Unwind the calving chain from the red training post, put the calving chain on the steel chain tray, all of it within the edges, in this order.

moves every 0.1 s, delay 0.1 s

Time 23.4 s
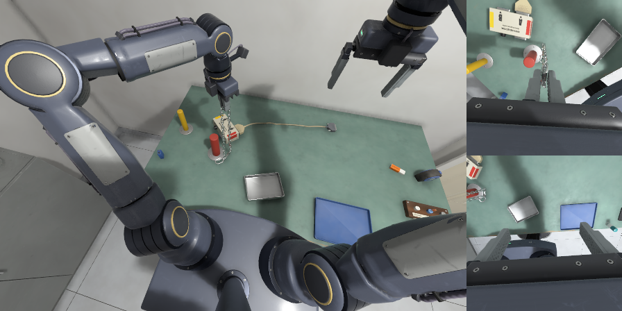C560 R572573337500600500597500476110e577533261 L493612362508600506559500419010e426547311 E514560

hold
hold
hold
hold
hold
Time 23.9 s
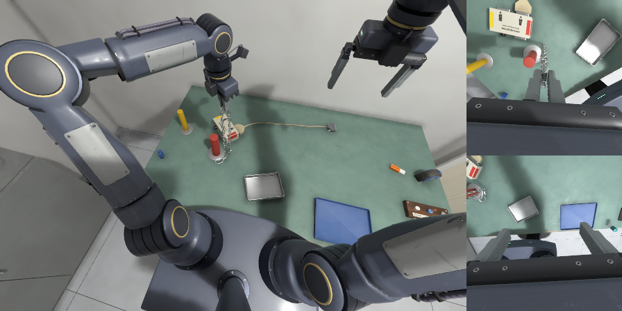C560 R572573337500600500597500476110e577533261 L493612362508600506559500419010e426547311 E514560

hold
hold
hold
hold
hold
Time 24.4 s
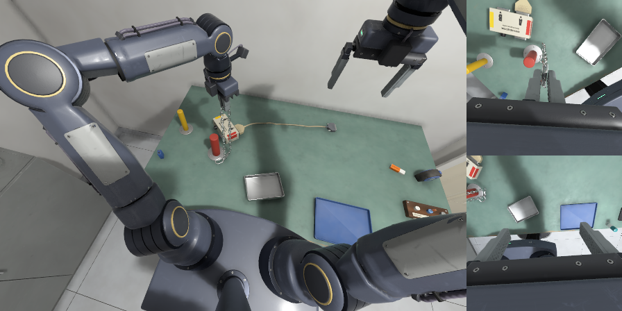C560 R572573337500600500597500476110e577533261 L493612362508600506559500419010e426547311 E514560

hold
hold
hold
hold
hold
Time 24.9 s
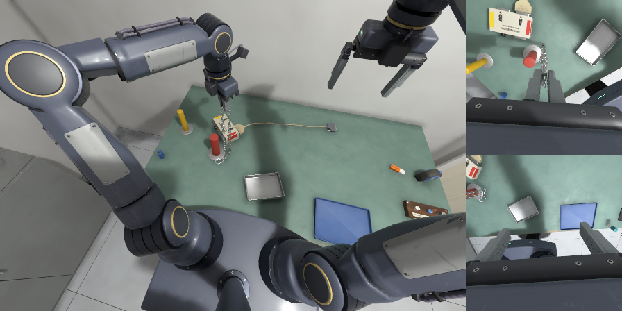C560 R572573337500600500597500476110e577533261 L493612362508600506559500419010e426547311 E514560

hold
hold
hold
hold
hold
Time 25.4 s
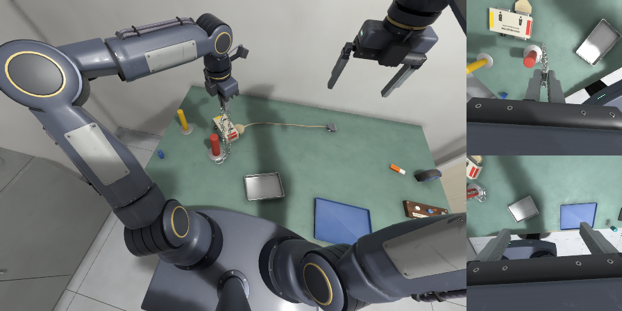C560 R572573337500600500597500476110e577533261 L493612362508600506559500419010e426547311 E514560

hold
hold
hold
hold
hold
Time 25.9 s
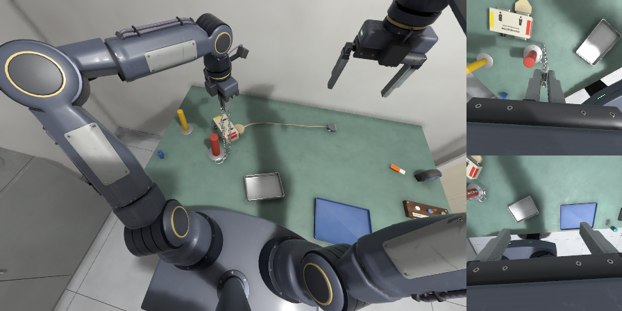C560 R572573337500600500597500476110e577533261 L493612362508600506559500419010e426547311 E514560

hold
hold
hold
hold
hold
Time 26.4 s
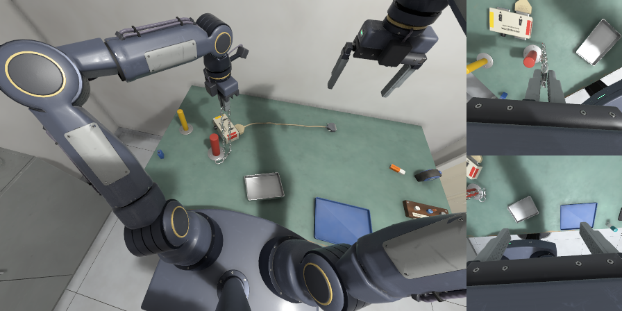C560 R572573337500600500597500476110e577533261 L493612362508600506559500419010e426547311 E514560

hold
hold
hold
L496499493501500498500
L492499488502500497500e489495484
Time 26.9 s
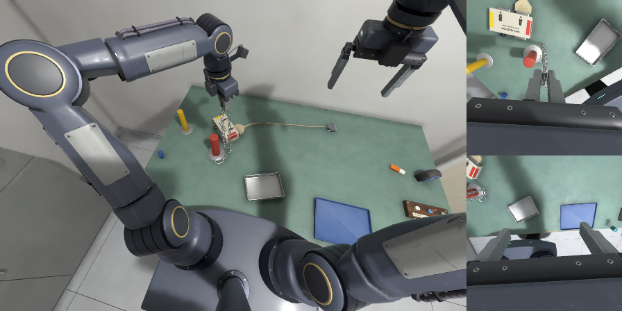C560 R572573337500600500597500476110e577533261 L493612362508599506559500419010e425546309 E514560

L488498488502500497500
L486497491502501497500
L488489491502501496500
L490478490502500497500
L489466490502500498500
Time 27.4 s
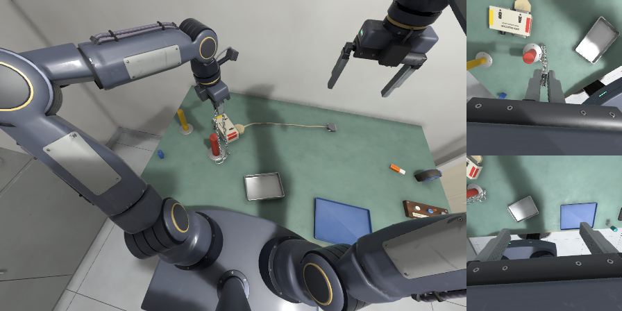C560 R572573337500600500597500476110e577533261 L487609357514598510558500419010e421542297 E514560

L488458491502500498500
L491455493501500497500
L496455494501500498500
L502459494501500498500
L507467493
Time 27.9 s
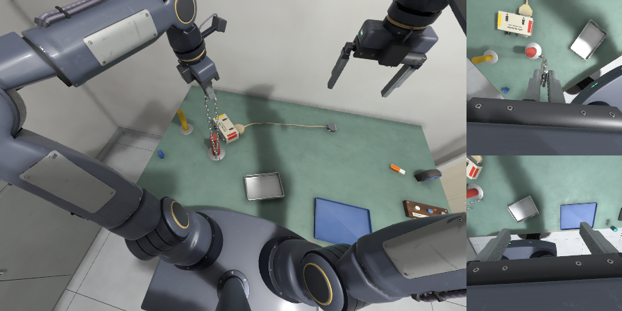C560 R572573337500600500597500476110e577533261 L483588354518597513558500419010e423536285 E514560

L512477491501500499500
L517488489
L522494485e500502508
L526498483
L531499480
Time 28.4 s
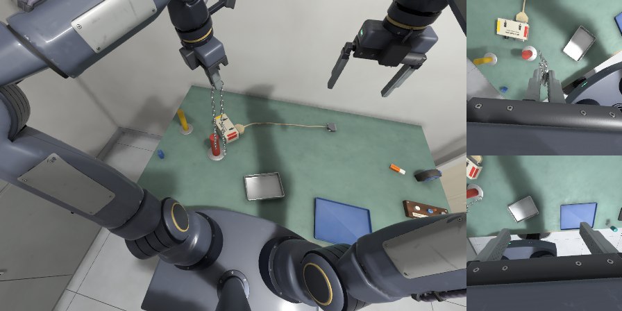C560 R572573337500600500597500476110e577533261 L490579349519597514558500419010e424537286 E514560

L535500477
L537499475
L539499474
L538499475
L538499475
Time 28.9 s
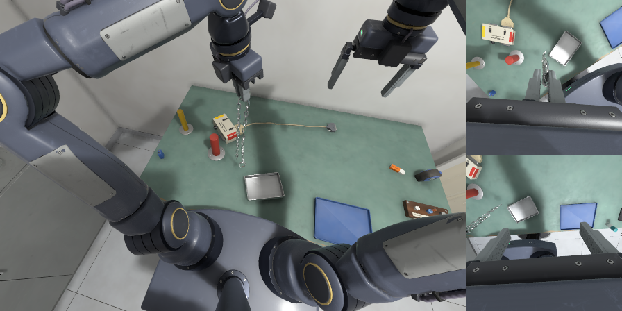C560 R572573337500600500597500476110e577533261 L508579338519597514558500419010e428538295 E514560

L535499477
L532499479e521503519
L527500481e519503516
L522502484e517503512
L516509489
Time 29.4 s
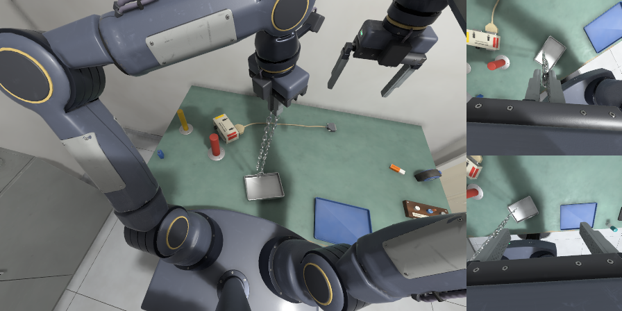C560 R572573337500600500597500476110e577533261 L527580326519597514558500419010e441539306 E514560

L512519491
L509532493
L505542495
L503549497
L501550498e500507512
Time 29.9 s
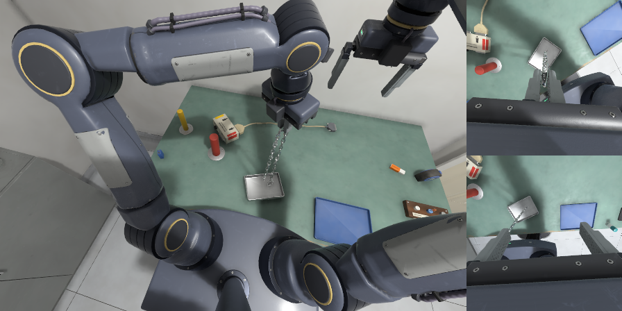C560 R572573337500600500597500476110e577533261 L532595322519597514558500419010e443541309 E514560

L499551498e502508514
L499550498e504508514
L499551499e507509515
L500551499e511511516
L501552499e514512518
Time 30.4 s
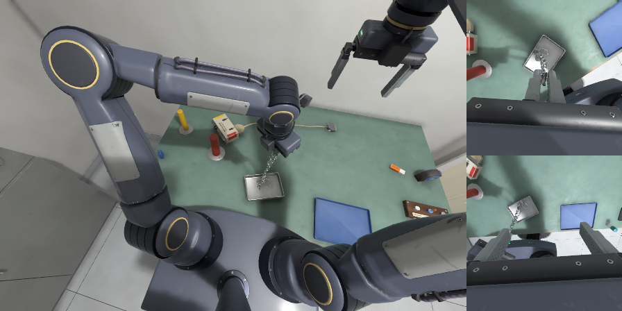C560 R572573337500600500597500476110e577533261 L533623322519597514558500419010e447546317 E514560

L502551499e518514519
L504551499e522515520
L506551499e527518520
L508551499e530520520
L509552500e532523519
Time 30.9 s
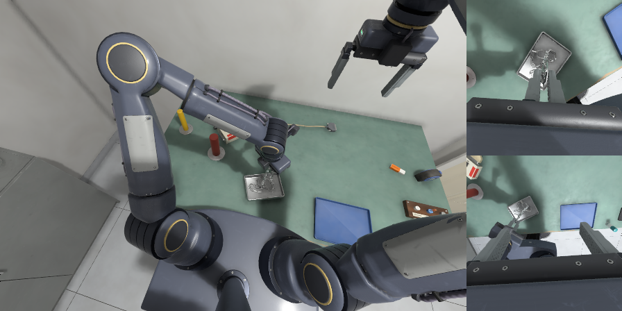C560 R572573337500600500597500476110e577533261 L535647322519597514558500419010e456552325 E514560

L509551500e533525517
L510550500e533527516
L510547500e532528514
L510543500e529528512
L508535500
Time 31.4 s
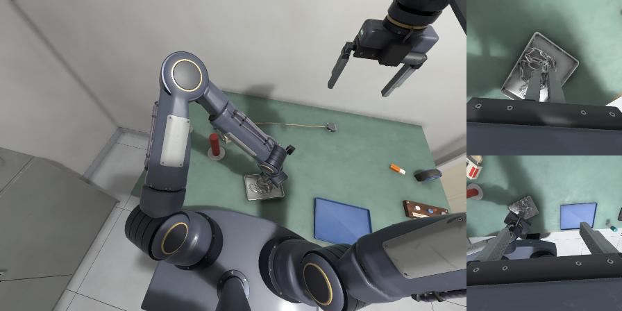C560 R572573337500600500597500476110e577533261 L540674323519597513558500419010e474565334 E514560

L507526500
L505515500
L503508500
L501502500
hold
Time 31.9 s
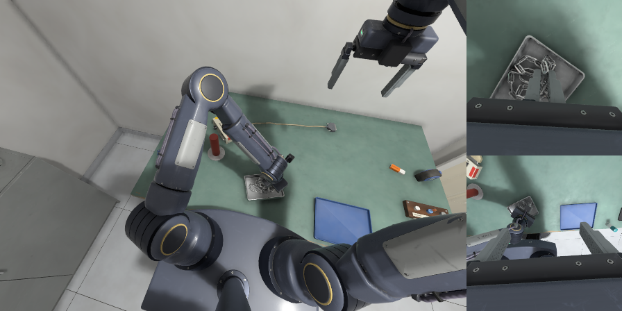C560 R572573337500600500597500476110e577533261 L543687323519597514558500419010e482574337 E514560

hold
L500499499500500500524
hold
hold
L499500500
hold
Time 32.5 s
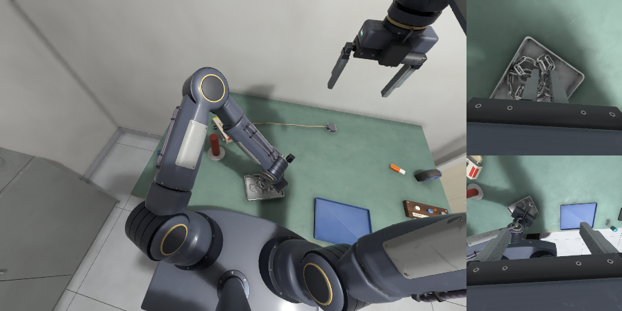C560 R572573337500600500597500476110e577533261 L544687323519597514558500419030e482574337 E514560

hold
L499498499
L498490498
L497480497500500500540
L496469497500500500540
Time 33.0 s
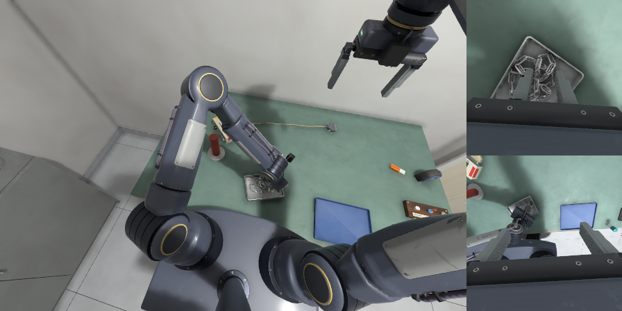C560 R572573337500600500597500476110e577533261 L543683323519597514558500419034e480572336 E514560

L495461496500500500540
L496454497500500499540
L496451497500500500540e473475489
L496451497500500500540e473479489
L497454498500500500540e476481489
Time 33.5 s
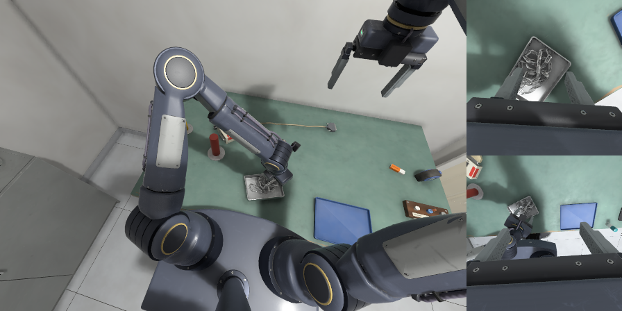C560 R572573337500600500597500476110e577533261 L542663321520597514558500419074e471560331 E514560

L497462498500500500529e481485490
L498471498
L499484499
hold
hold
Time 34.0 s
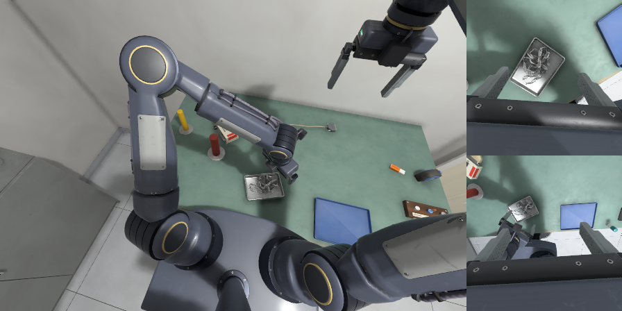C560 R572573337500600500597500476110e577533261 L541648321520597514558500419110e462553327 E514560

hold
hold
hold
hold
hold
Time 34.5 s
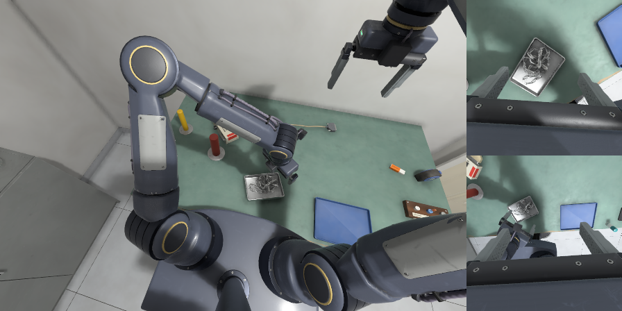C560 R572573337500600500597500476110e577533261 L541648321520597514558500419110e462553327 E514560

hold
hold
hold
hold
hold
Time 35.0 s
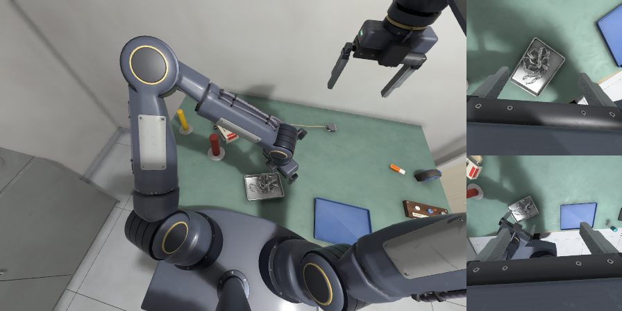C560 R572573337500600500597500476110e577533261 L541648321520597514558500419110e462553327 E514560

done
